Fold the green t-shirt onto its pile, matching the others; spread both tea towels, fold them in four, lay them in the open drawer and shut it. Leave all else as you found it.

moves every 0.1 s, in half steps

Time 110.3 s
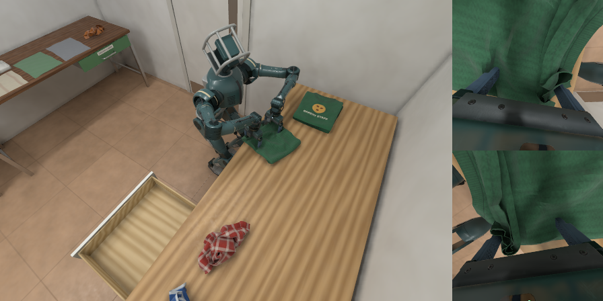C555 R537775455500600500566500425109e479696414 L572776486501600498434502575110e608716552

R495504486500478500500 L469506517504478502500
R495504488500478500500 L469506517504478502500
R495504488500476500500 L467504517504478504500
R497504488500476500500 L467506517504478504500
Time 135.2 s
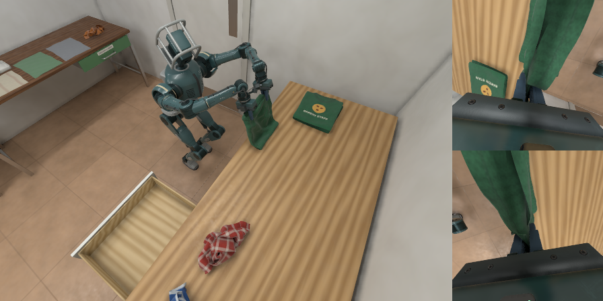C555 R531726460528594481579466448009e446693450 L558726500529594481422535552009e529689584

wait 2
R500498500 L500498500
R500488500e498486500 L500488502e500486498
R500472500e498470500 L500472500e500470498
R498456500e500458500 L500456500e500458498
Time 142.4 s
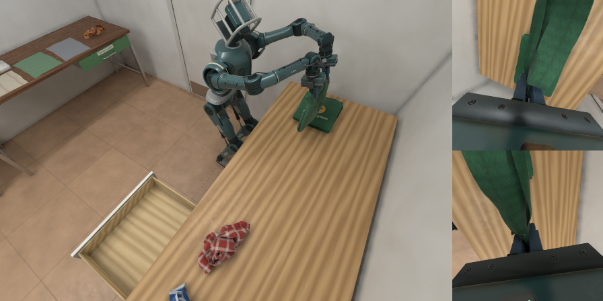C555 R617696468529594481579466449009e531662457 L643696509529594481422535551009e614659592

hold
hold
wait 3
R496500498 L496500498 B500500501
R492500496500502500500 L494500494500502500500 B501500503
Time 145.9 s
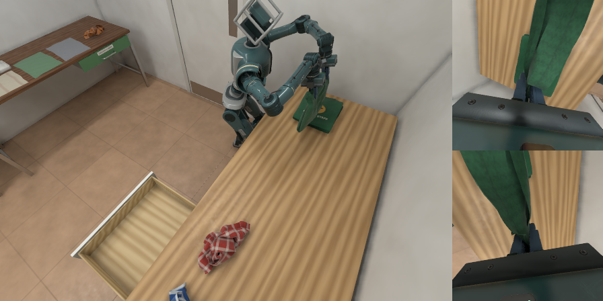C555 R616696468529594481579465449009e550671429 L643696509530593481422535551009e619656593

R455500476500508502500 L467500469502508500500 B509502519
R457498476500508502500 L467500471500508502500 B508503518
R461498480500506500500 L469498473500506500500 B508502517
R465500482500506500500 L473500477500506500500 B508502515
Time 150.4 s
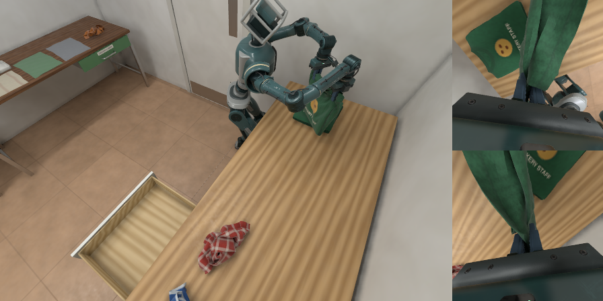C555 R644698465502600500595498532009e579672436 L629698511502600500405502468009e615655584

R524502507496474508500e527478521 L486502493498476508500
R524502507496474508500e525470523 L488502493498476508500
R524500509496476508500e525470525 L488500493496476508500
R524500509496476508500e527478525 L488500491494474508500
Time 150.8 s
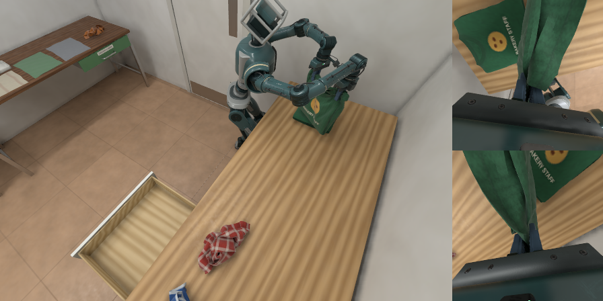C555 R649698467497600498588504548009e584667441 L626698509497600498412496452009e615656583

R525500511496476508500e527480527 L489502488494474508500
R523502511496474506500e525482525 L489502488494476508500
R523502511494474506500e525482527 L487502489494476506500
R523500511494476506500e525480529 L487500489494476506500
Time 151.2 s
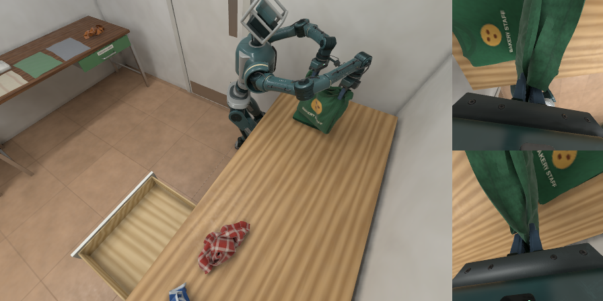C555 R654699469492599493578510562009e590663446 L624699507493600494422490438009e616657584

R523500513494476506500e525478531 L489500486494476506500
R521502515494474506500e523484529 L493500484494476506500
R519502515494474506500e525490529 L493502484494476506500
R519502515492476506500e525494529 L493502484492474506500
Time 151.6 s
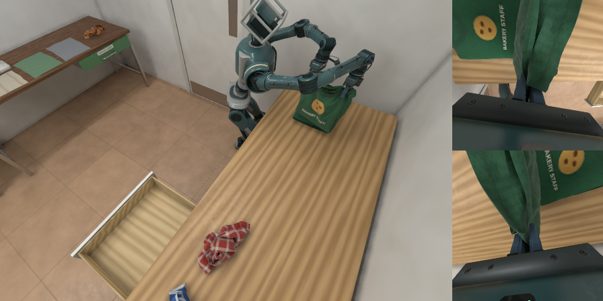C555 R658699472489599488565516574009e595660452 L622699504490599488435484426009e616657583

R521502515492476506500e523488531 L491500486492474506500
R519502515494476506500e519484531 L493500486494478506500
R510500510e509488520 L496500490496486504500
R504500502498494500500
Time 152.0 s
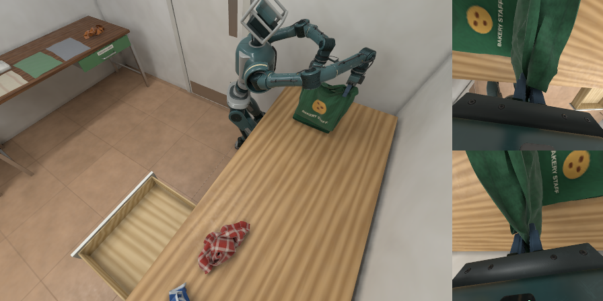C555 R661699475488598483555521581009e598657458 L621699501488598483445480419009e616657584

hold
hold
R500498500
hold
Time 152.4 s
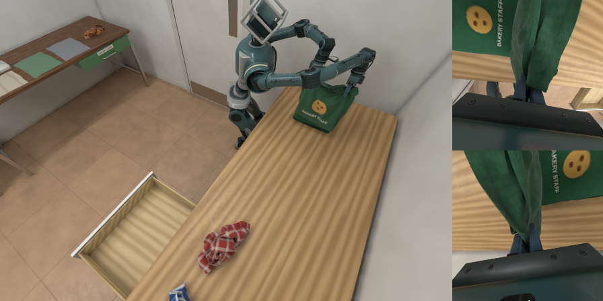C555 R662699474489598482554521581009e598657458 L621699501488598483445479419009e616657584

hold
L498498502
hold
L500498500
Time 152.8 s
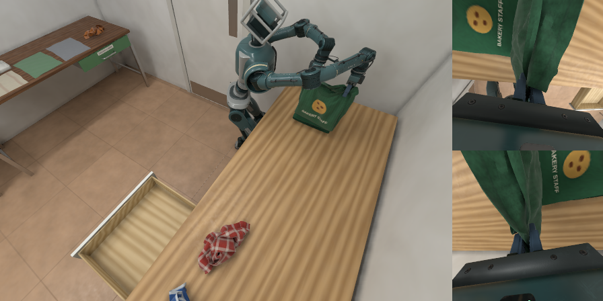C555 R662699474489598482554521581009e598657458 L621699502489598483445479419009e616657584

hold
hold
hold
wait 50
R502514508500498500500 L502514506500498500500e504498510
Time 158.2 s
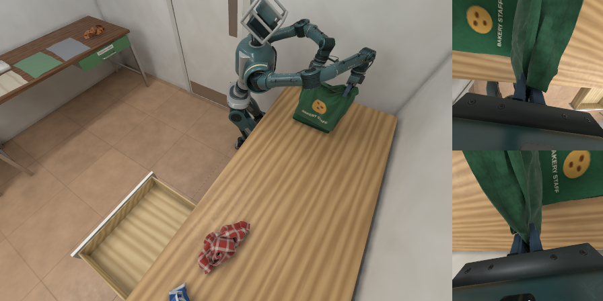C555 R662699474489598482554521581009e598657458 L621699501489598483445479419009e616657584

R505528516500496502500 L503528512500496500500
R507534522500496502500 L507534516
R509532522502496500500 L507534516498496500500
R511526522 L511526518
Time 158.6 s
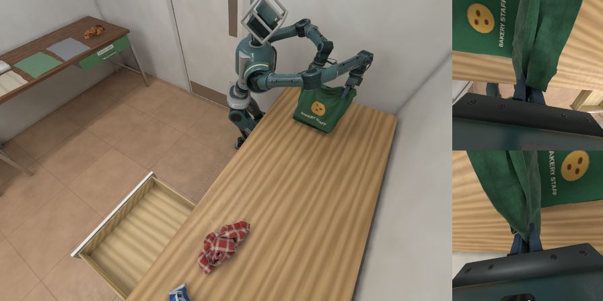C555 R663705478488598483553521582009e600660459 L622705504489598482447479418009e619659588

R513520523500498500500 L513518521
R515516525 L515516525
R515516525 L515516525
R515516523 L517516523
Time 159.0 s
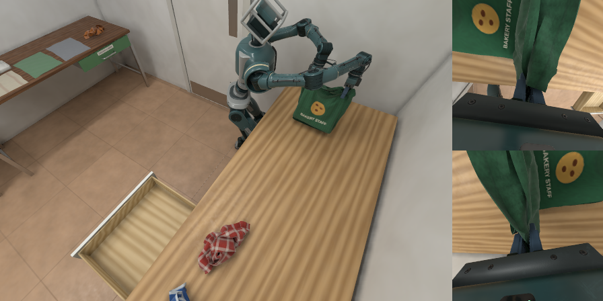C555 R666709483489598483552521583009e604661462 L625709509489598482447479418009e622661593

R515516523 L517514523
R517516525 L515516523
R517516525 L515516525e509502522
R515520525 L515520525502498500500e507502522
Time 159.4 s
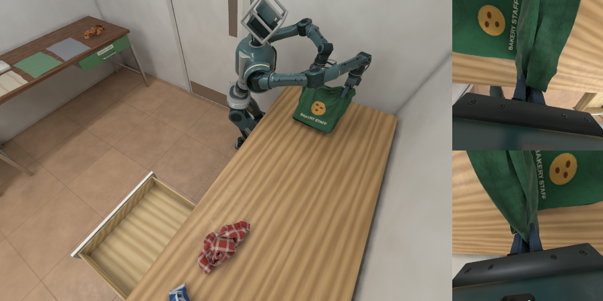C555 R669713488489598483552521583009e607663467 L628713514489598482447479418009e624662598

R515524523502498500500 L517522525e507502520
R515524523 L515524523502500500500e509510520
R515524523502500498500 L517524523
R515526525502500498500 L515526525502500500500
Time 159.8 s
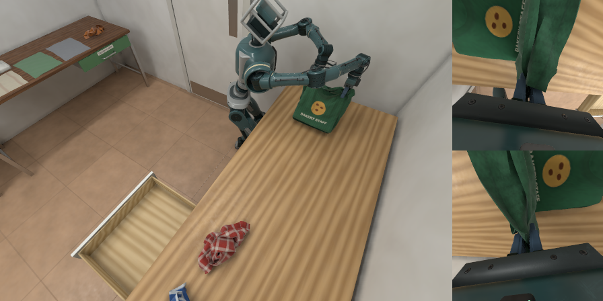C555 R672718493489598484552520583009e610666470 L631717519489598483448480417009e626664603

R515526525 L515526525
R515526525502498500500 L517524523502500498500
R515524523e511508522 L517524523
R515524523502500498500 L515524523502498498500
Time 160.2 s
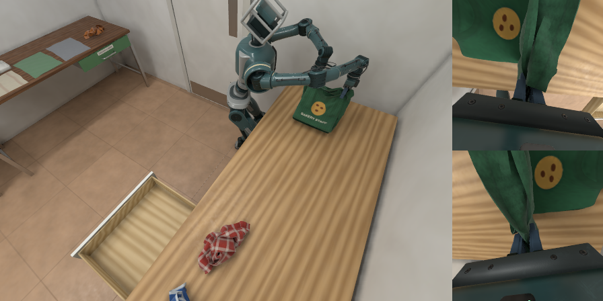C555 R675723498490598485552519583009e613668475 L634723524490598484447482417009e627666607

R515526525502500498500 L515526525
R515528525504498498500 L515528525502500498500
R515530523504498498500 L517530525504500498500
R515530523504500498500 L517530523506500498500
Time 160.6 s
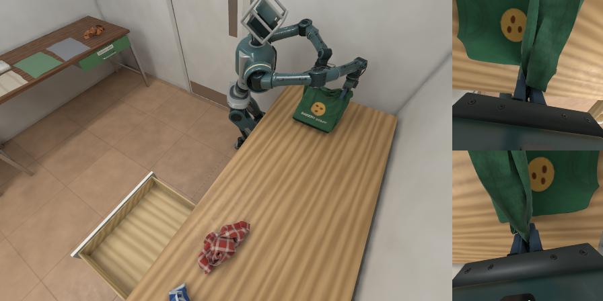C555 R679729503491599487552516584009e616672478 L638729529492599486447484417009e628669611

R515530523504500498500 L515530523
R515530525504500498500 L515528523504500498500e503506512
R515530525504498496500 L515530525504498496500e501500514
R515530525504498496500 L517530523504498496500
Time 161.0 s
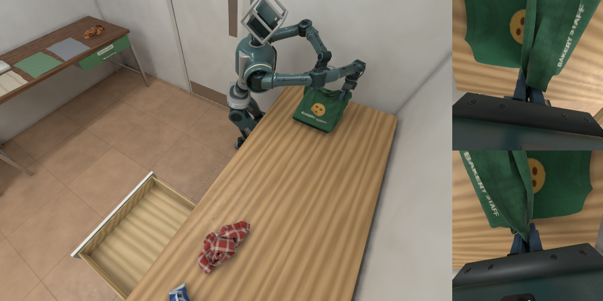C555 R682735508493599489553513584009e618676482 L641735534493599489447487416009e629670613

R517530523506500498500 L515530525504500498500
R517530525506500498500 L515530523504500498500
R515528523 L515528523504500498500
R509518516502498498500 L511518516
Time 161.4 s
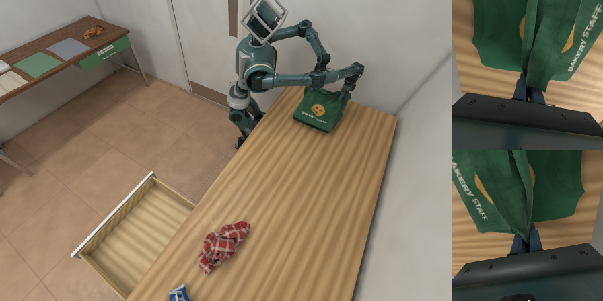C555 R685741513495600492553509584009e620680487 L644741539495600492447490416009e630673616

hold
hold
R498500498
hold
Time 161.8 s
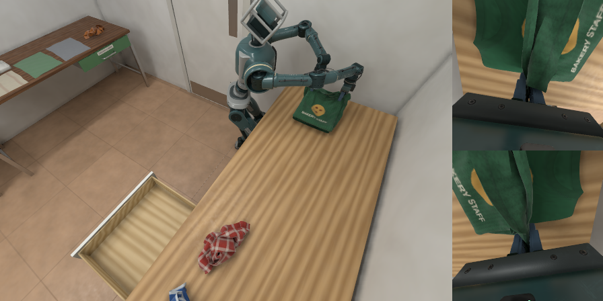C555 R685742514495600493553509584009e620681487 L644742540495600492446491416009e630673617

R500500500
hold
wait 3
R504512508502500500500 L504512508502498498500
R511522518504500498500 L511522516504498498500
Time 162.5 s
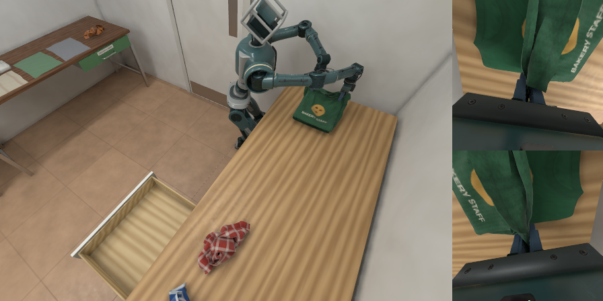C555 R686743514495600493553508584009e620681488 L644743540496600493447491416009e630673617

R515528521504500498500 L515530521506498498500
R515526521504500496500 L515528521506500498500
R513528521504500496500 L513526519504500496500
R513528519504500496500 L513526519504500496500
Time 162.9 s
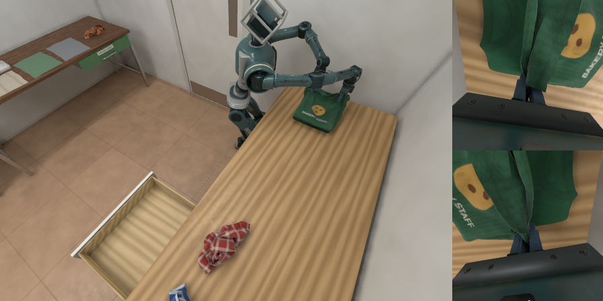C555 R688749519497600496554505584009e621686492 L647749545497600496447495416009e630676618

R513528519504498498500 L513528521504498498500
R513528519506500498500 L515528521504498498500
R513526521506500496500 L515528519504500496500
R513528521 L513528519506500496500e500502500
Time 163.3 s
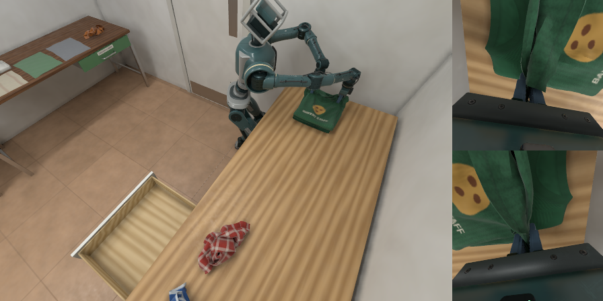C555 R691754523499600499554501584009e622690497 L650754549499600499447499415009e631678619

R513528519504500496500 L511528520506500496500
R513528517506500496500 L511526518506500496500
R513526515506500496500 L511526516506500498500
R511528518506498496500 L511526516506500496500
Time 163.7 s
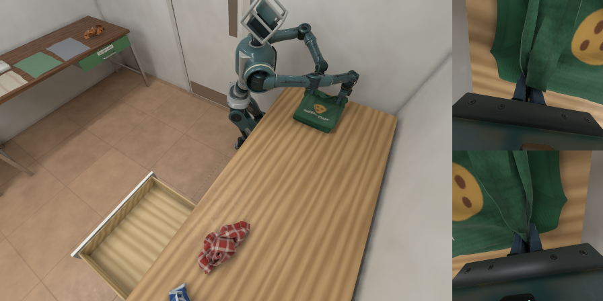C555 R693760527501600502554497584009e622695503 L652760553502600503447503415009e631680619

R511528518506498496500 L511528518506498496500
R511526516506500496500 L511526516506498496500
R506516510 L508516510
R504508506
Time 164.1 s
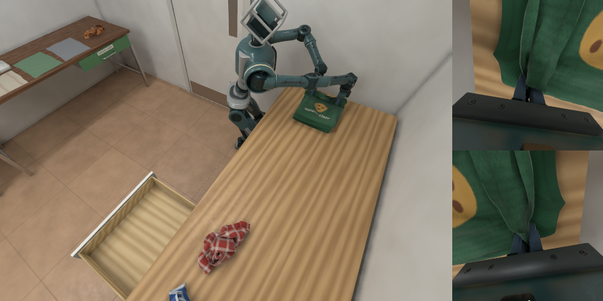C555 R695765530504600505554494584009e621699508 L654765555504600506447507415009e631682619

hold
hold
hold
hold
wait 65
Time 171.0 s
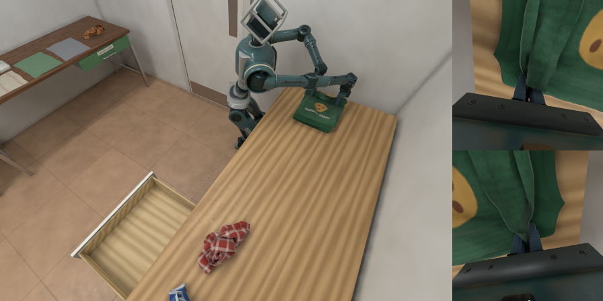C555 R695765530504600505554494584009e621699509 L654765555504600506447507415009e631682619

R502502500502500500510 L500502502502500500505
R502502502504500498513 L500502502502500498513
R502502502504498498500 L502502502502502498500
R502500500504500498511 L502500502504502498512
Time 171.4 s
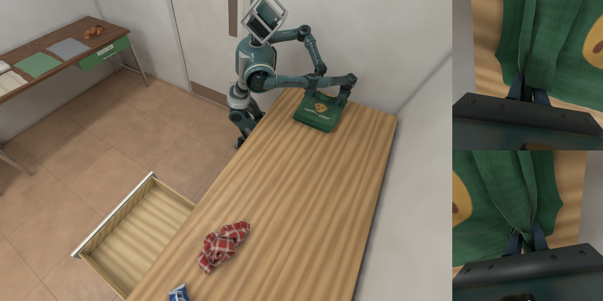C555 R696765530505600507553491584026e621699507 L654765556505600507447509416026e631682619

R502500502504500498500
R502500502504500498503 L500500504504500498500
R506498510508498496500 L506500510508500496500
R511498518512500493500 L511498518512500493500
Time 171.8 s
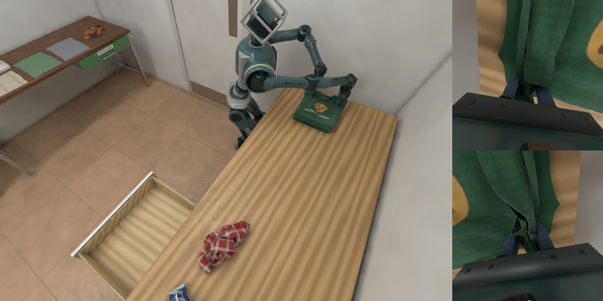C555 R696765532507599512553486584034e621699505 L655765557507599512447514417034e631681618

R515498521514500491500 L515498521512500491500
R515498523514500491500e500496496 L515496523514500491503
R515496525514500491503 L515496523514500491500
R515496523514500491500 L515498523514500491500
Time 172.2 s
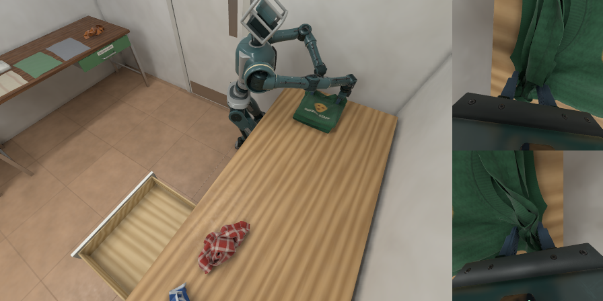C555 R699765535512597520552477582037e621699504 L658764562512597520448524418037e631679616

R515500523514500491500 L515500523512500491500
R515502523512500491497 L515500523512500491500
R515500523512500491500 L515500523512500493500e498488490
R515500525512500493500 L515500523512500493500e498488490
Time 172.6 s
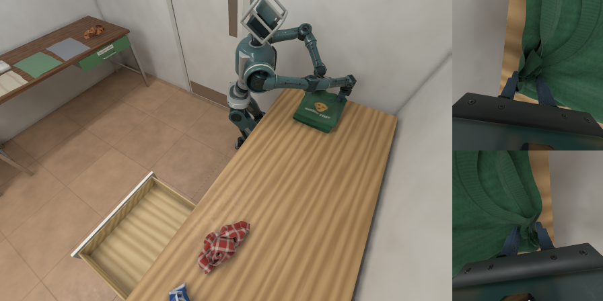C555 R703764541518594529550465579034e621700504 L661764567518594529449534421037e630678615

R515502523512500493500 L515498523512500491500
R515502525512500493500 L515500523512500491500
R517500523512500491500 L515502523512500493500
R515498523512500491503 L515498521510498494500
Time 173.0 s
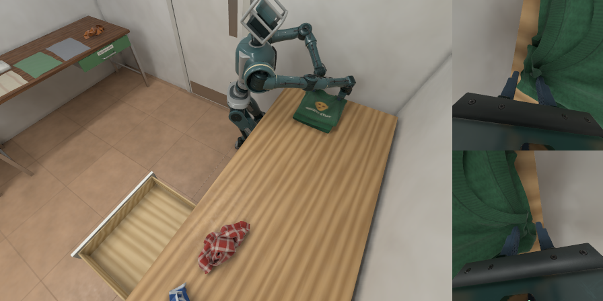C555 R706764546523590537548456576035e621702510 L664764572523590537451543424037e630677614

R511482516 L509480516508500496500
R506462508504500498500 L504462510
R504450506 L502450506502500498500
R502450502502500498500 L502452502
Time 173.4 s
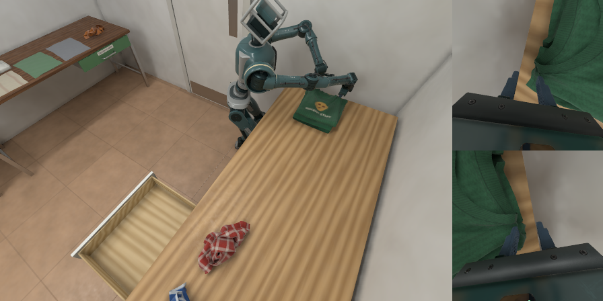C555 R707757548524589540547454575037e621699508 L665757574525588539453547425037e630673615

R496448494498500502500 L496448494498500502500
R491446482492500504500 L489448486494500506500
R487446481490500506500 L487446481490500506500e490466508
R487446481490500506500 L487446479490500506500e490468508
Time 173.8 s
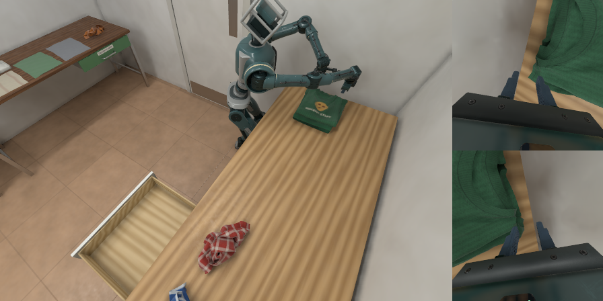C555 R705746545522591535548459577037e622693502 L664746571522591535451541423037e628667617

R487448479490500506500 L487446479490500506500e492476508
R487448479490500506500 L485448481490500506500e493478512
R485446479488500507500 L487446481488500507500e492478508
R487448481490500506500 L487448481490500506500
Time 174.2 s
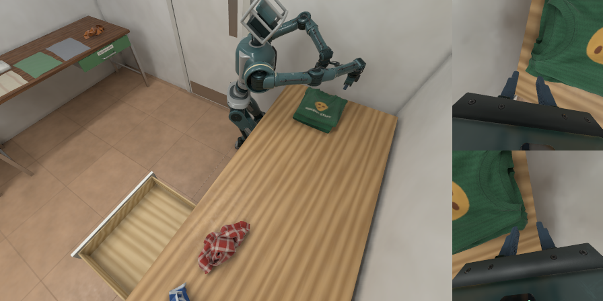C555 R702734541518594528550467580037e622685500 L661734567518594528450533420037e626662619

R491468488494500504500 L491468488494500504500
R498488496
hold
hold
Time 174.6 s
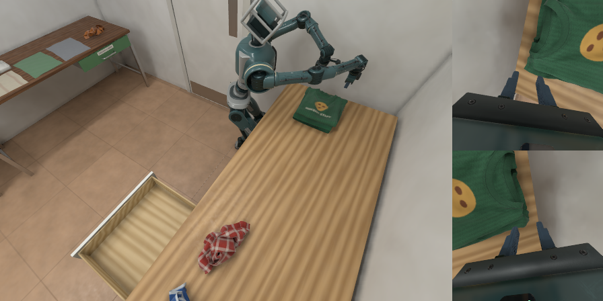C555 R702732539517595527551468580037e621683500 L660732566517595526449531420037e626660620

L500500500
hold
R489494486498500502500e495484476 L494492492498500502503
R468480461 L481476483494500504500
R451466438496500502504 L471464473492500504500
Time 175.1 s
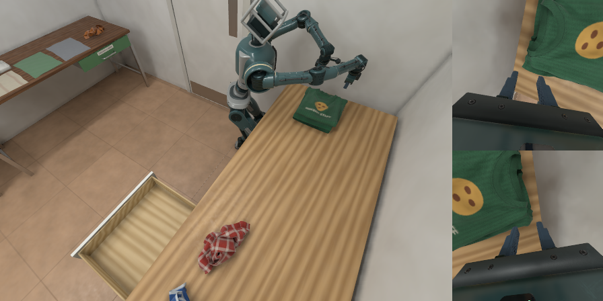C555 R698729535516595526551470581038e621680494 L658729563515596524449528419040e625660620

R443464430496500502500 L465460472492498506500
R443464430496500504500 L465458472490498506504
R443464430496500504500e460468416 L467458471490500506500
R445462430496500504505e459466428 L467460471490500506500
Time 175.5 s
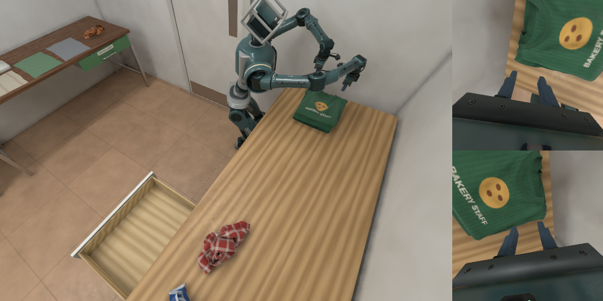C555 R686722520514596523552473581045e614673473 L651720557511598518448521417044e624656620

R443464432496500504500 L465460472490500506500
R443464430496500504500 L465458472490500506504
R445466432494500502500 L467460469492498506500
R445464430494500502504 L467458469492498506503e490480490
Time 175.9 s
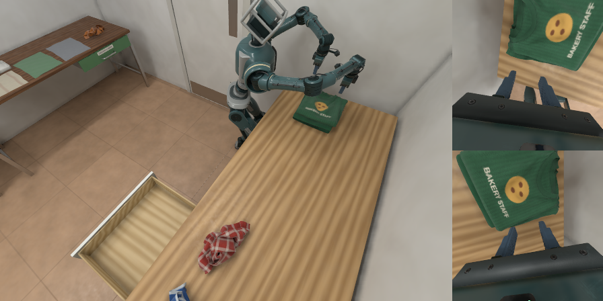C555 R674715506513597520552477582050e604668459 L644711551507599511448513415051e623654618

R445464432496500504500 L467460471490500506500e488478493
R445464432496500504503 L467460471490500506500e490482494
R445466432496500504500 L467460471490500506500
R445466432494502504500 L467458471490500506504
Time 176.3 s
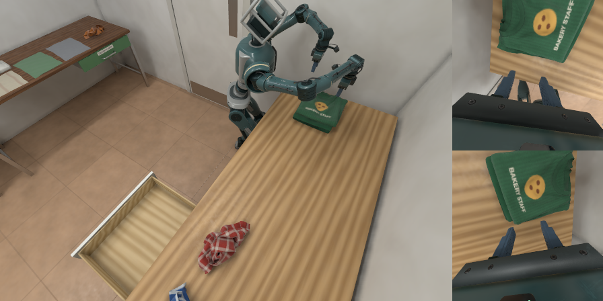C555 R663707491510598517553480582053e594666448 L637703545502600504448505415054e620650617

R445466432e446490462 L467458471490498506500
R453470444496500504500 L473466477492498504500
R475484469 L485482487
R494496492498500502503
